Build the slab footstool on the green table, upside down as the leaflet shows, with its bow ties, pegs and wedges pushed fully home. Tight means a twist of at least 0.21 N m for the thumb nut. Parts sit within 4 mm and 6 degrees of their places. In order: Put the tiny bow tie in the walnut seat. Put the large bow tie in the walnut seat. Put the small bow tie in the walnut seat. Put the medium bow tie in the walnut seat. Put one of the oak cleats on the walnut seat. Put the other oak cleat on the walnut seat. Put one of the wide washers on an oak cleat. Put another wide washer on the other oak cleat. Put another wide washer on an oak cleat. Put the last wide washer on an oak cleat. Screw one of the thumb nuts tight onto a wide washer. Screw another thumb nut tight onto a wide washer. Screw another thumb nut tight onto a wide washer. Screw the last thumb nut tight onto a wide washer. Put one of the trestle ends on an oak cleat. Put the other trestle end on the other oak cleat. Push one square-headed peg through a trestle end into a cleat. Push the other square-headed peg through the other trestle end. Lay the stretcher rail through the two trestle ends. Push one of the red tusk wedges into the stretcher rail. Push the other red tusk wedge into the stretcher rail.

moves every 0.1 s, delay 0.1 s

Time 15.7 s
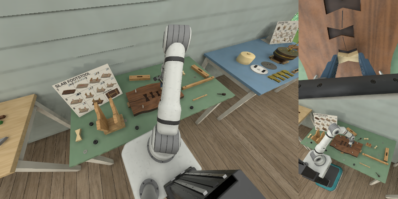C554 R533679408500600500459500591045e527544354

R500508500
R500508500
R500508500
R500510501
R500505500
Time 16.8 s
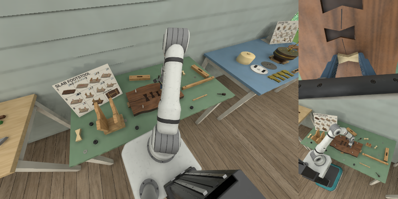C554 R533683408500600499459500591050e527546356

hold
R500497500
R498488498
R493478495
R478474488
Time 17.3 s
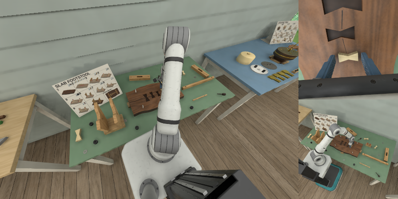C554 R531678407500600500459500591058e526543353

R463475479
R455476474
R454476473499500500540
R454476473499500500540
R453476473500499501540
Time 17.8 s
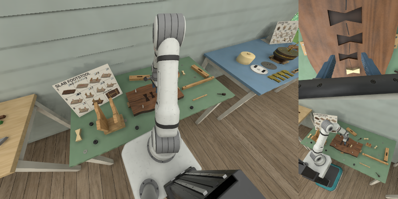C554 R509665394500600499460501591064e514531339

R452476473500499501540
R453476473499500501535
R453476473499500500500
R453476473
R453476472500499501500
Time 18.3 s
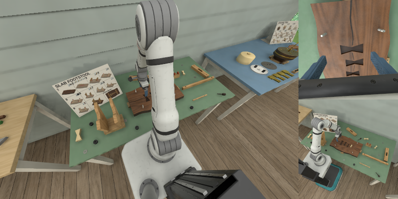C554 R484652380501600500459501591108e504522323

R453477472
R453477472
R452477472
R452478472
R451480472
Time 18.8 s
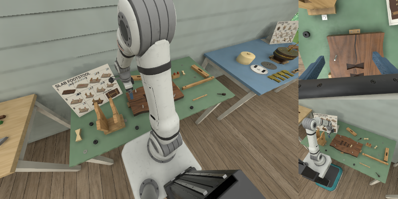C554 R459639365500600500458500591108e499517309

R450484471499499500500
R449488471
R449491471
R449495470
R448499470
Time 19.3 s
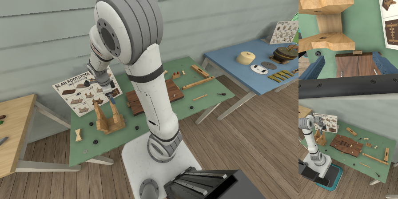C554 R433633349501600500457501590108e490518303

R448503470500499501500
R449507470
R450511470
R451517470
R453523471
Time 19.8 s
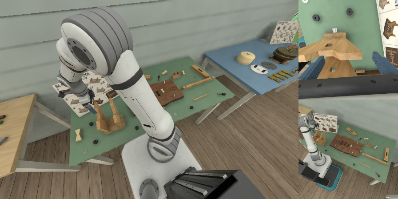C554 R406638333501600500457500590108e474524301

R457530472499499501500
R461537473
R464541474
R466543474
R467544475
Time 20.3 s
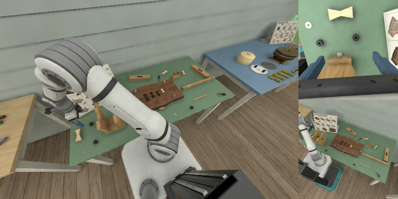C554 R386657318501600500456501590108e454537299

R468544475
R468543476500499501500
R470540477
R475533481
R482525486
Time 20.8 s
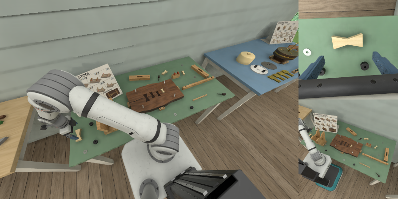C554 R371678306500600500455500589108e437555294

R490514493
hold
hold
R501499500500500500500
R500501500
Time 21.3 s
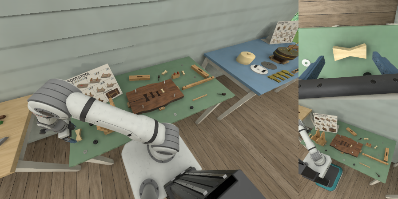C554 R368682304500600500455500589108e435558293

R500508501
R501516503
R501520503
R501518503
R500511502
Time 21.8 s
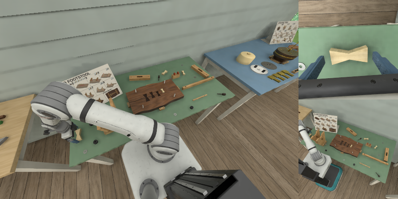C554 R369689305500600500455500589108e432563294

hold
hold
R501499500500501500460
R501500500500501500460
R500500500500500500460
R500500500500500500460
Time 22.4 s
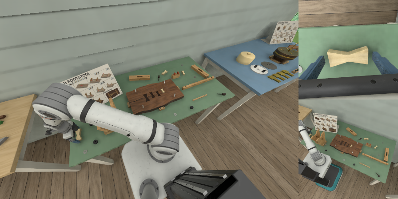C554 R369690305500600500456500590099e432563295

R500500500500500500460
R500500500500500500460
R500500500500500500490
R500500500500500500490
R500500500500500500490
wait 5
R502487500
R505474502
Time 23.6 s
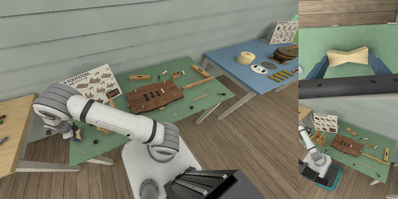C554 R369690305500600500456500590087e433562295

R513460508
R522454514
R526450517
R527449517
R528449517
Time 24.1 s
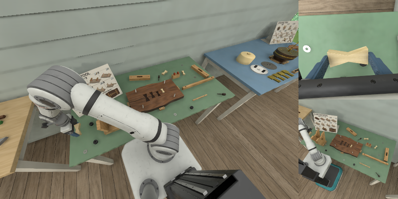C554 R378667311499600500456500590087e447543297

R529449518
R530450519501501499500
R532452520
R536456522
R539461525
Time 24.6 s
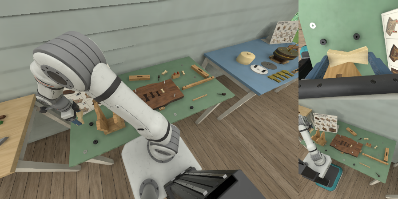C554 R394641321500600500456499590087e469526297

R543468527
R546475529500501499500
R549484530
R551493532
R551500533
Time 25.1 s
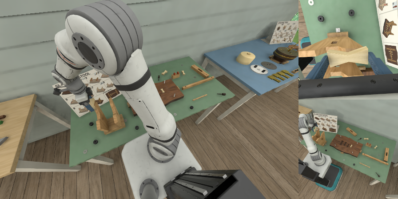C554 R418627336500600500457500590087e488517298

R551505533
R550510533
R548516534
R546522534501501500500
R544527533
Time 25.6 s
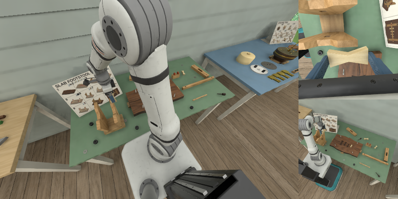C554 R444632354500600500457500590087e497516303

R544529532
R543531532500500499500
R543532531
R543533530501501499500
R544533529
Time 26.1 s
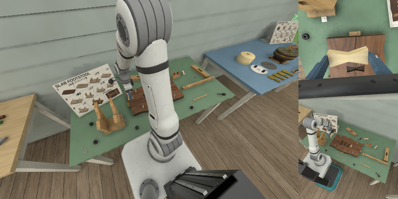C554 R467648370499600500458500591087e499520318

R544533529
R543533529
R540531527
R533526522
R525519516
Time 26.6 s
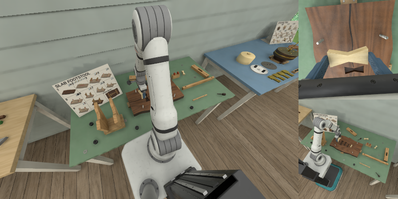C554 R489665385499600500459500591087e504529335

R513511509
R504504504
hold
hold
R500509500499501500500
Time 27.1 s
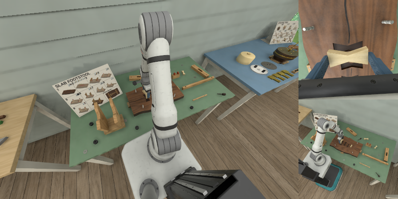C554 R494669388500600501459499591087e506531339

R500518500499501499500
R501522500500501499500
R501521500500501499500
R500516500
R499511500
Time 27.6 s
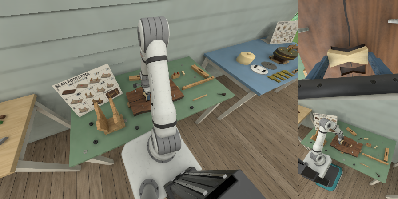C554 R494678388501600499461501592087e504537346

R500508500
R501507500
R500508500
R500508500
R500505500
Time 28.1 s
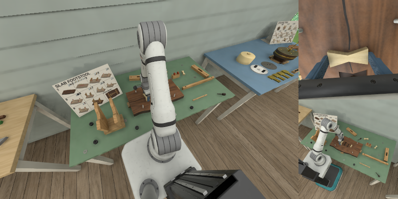C554 R494683388501600500461501592087e503540348

hold
hold
R500501500
R500500500500500499513
R500499500
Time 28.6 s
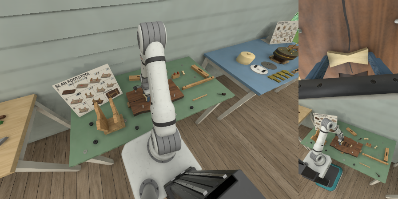C554 R494682388501600500461501592087e503540348

R500499500500500500500
hold
hold
hold
R500498500
R500490500
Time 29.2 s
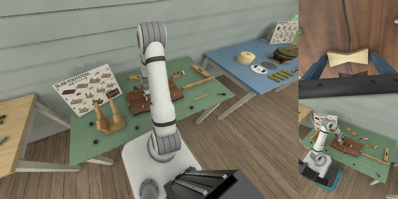C554 R494682388501600500461501592100e503539348

R500479499
R501466499
R501460500
R500464500
R500473499
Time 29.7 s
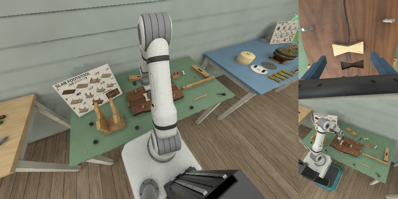C554 R494666389501600500461500592100e506530337

R500485500
R500495500
hold
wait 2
B500500497
B500500492
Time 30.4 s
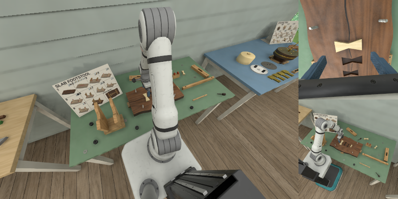C554 R494662388501600500461501592100e506528334

B500500485
B500500476
R501499500 B500500468
R501500500 B500499459
B500499453
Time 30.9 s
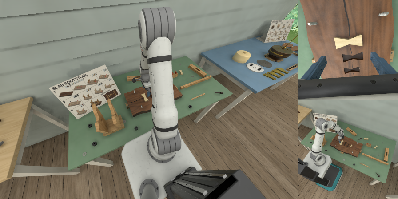C554 R494662388501600500461501592100e507528334

B500498445
R501500500 B500497437
B500497430
B500496424
B500495419
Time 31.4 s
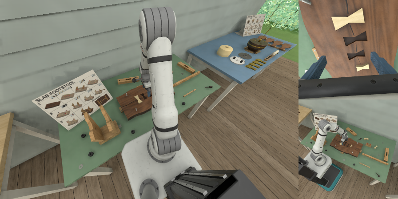C554 R495662388501600500461501592100e508528335

R500500501 B500494412
B501493404
R501500500 B501492400
B501491395
B501489390
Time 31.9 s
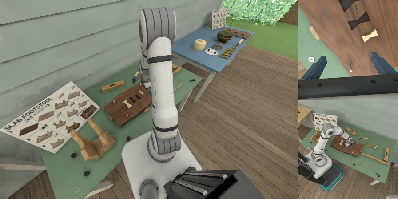C554 R495662388501600500461501592100e509528335

R501500501500501500500 B502487391
B502486386
B502484382
B505480386
B504480386
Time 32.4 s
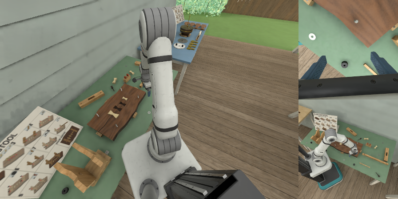C554 R495662389501600500461501592100e508528335

R500499499 B503480383
B505476390
B504474395
B502475393
B502471396
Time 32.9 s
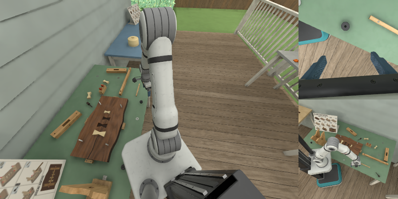C554 R495662388501600499461501592100e509528335

B503467403
B500468403
B501465402
B505459418
B501462426
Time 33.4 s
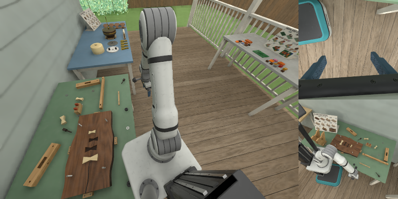C554 R495661389502600500461500592100e508528337

B498464426
B498458435
R501503505 B497456439
B495456430
B498453433
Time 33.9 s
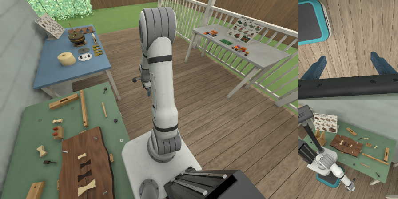C554 R495662388502600499461501592100e508528335

B500451446
B499453452
R498497496501499500500 B500451452
B501449456
R501502502 B501449455
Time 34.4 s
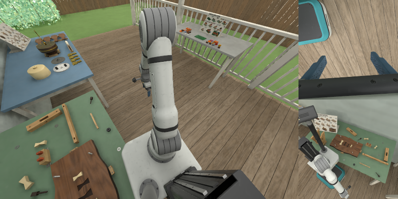C554 R495662389501600500461500592100e507528334

B503449451
B506448458
B506448471
B506449485
R499499498
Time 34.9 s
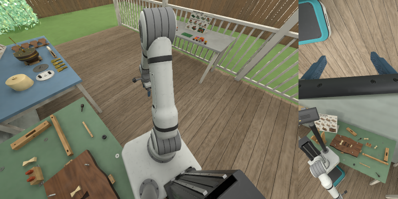C554 R495662389501600500461501592100e507528335

R499500500 B507447511
B510447520
B514447534
B518448550
B521448568
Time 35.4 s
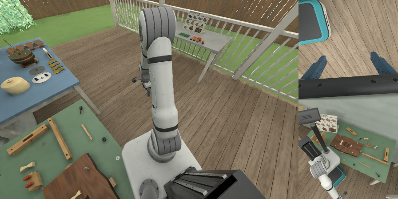C554 R495662388501600500461500592100e505528335

R498500500 B525450584
B528452598
R498500500 B531454609
B533456620
R500500499500499500500 B535459629
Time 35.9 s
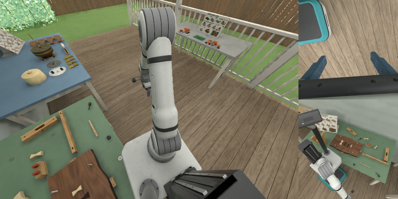C554 R494662388501600500461500592100e504528335

B538462635
B540465640
R499500500 B540467644
B542471648
B542475650
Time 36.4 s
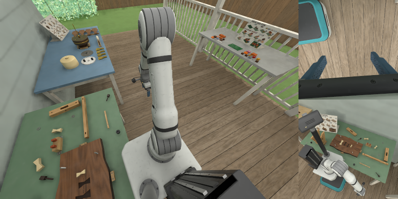C554 R493662388501600500460500592100e502528336

B539476651
R501500500 B535479648
B534486637
B530488632
B525489631
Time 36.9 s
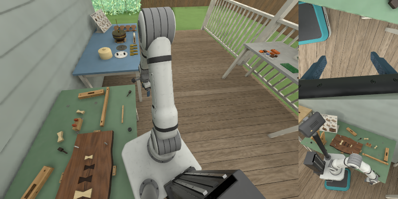C554 R494662388502600500460501592100e505528334

B525496615
R498501500 B523500603
B519499598
B517502584
B515507560
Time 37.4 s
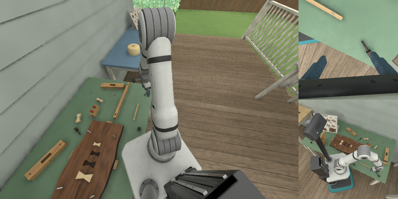C554 R493662388501600500460500592100e503528335

R498501501 B511506547
R504499500500501500500 B507507533
hold
hold
R502499499
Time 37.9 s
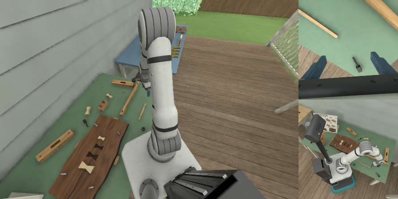C554 R494662388502600500461501592100e506528334

R502499499
hold
hold
hold
R498499500500500500480 B500500500
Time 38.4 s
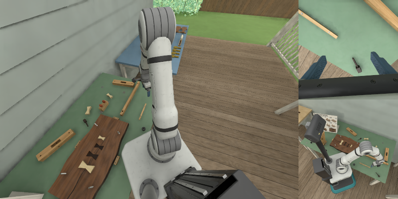C554 R494662388501600500461501592100e506528334

R489499501500498500500
R477499503500496500500
R463499504500494500500
R453499505500492500500
R447502506500491501500
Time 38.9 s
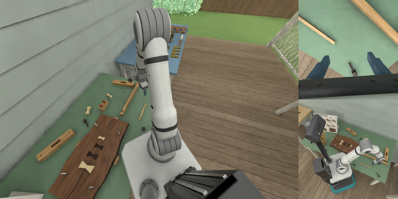C554 R482662390502600500454501589080e499530335

R446505507500490501500
R445508506500490501500
R445510506500491501500
R446513506500491501500
R447515507500490501500
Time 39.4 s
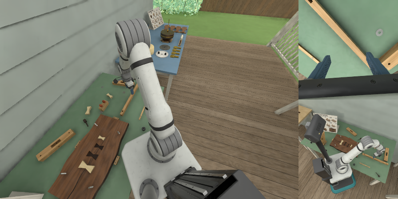C554 R453665393501600500440501580080e483539339

R447516506500490501500
R447517506500491501500
R447517506500491501500
R447517506501491501500
R449516506501491501500
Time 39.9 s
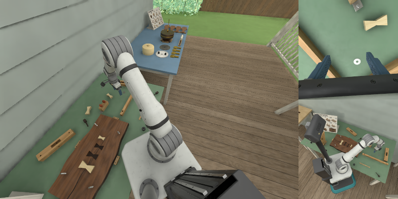C554 R425675396500600500426501568080e466554343

R452515506500491501500
R462513505500493500500
R472510503500495500500
R485504501
R495501501
